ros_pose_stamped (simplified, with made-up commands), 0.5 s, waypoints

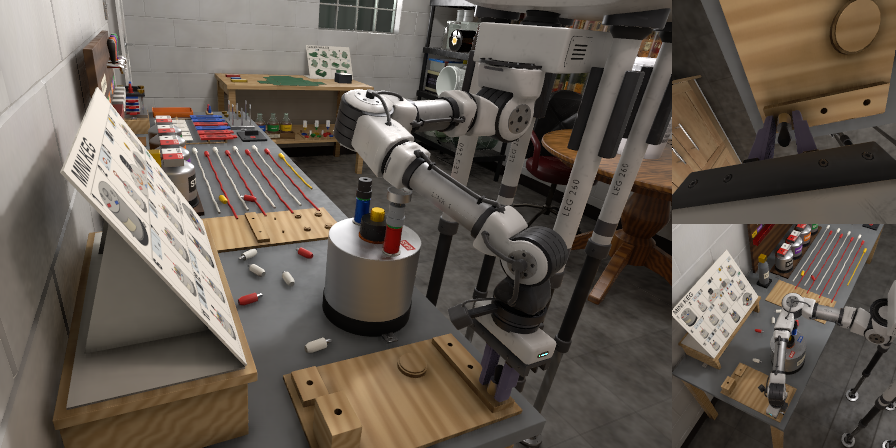R 592 314 36, 0 1 -100, -25 -97 -1, 24. Base. Camera 1104 533 518, -57 -70 -43, -80 60 7
pose: {position: {x: 0.5921, y: 0.3142, z: 0.0359}, orientation: {x: -0.992, y: 0.124, z: 0.003, w: 0.004}}
gripper: {position: 0.0243}
base: {forward: 0.0000, left: 0.0000, turn_left: 0.000}

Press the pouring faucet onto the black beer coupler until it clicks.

pose: {position: {x: 0.5920, y: 0.3140, z: 0.0356}, orientation: {x: -0.992, y: 0.124, z: 0.002, w: 0.005}}
gripper: {position: 0.0003}
base: {forward: -0.0001, left: 0.0002, turn_left: 0.000}
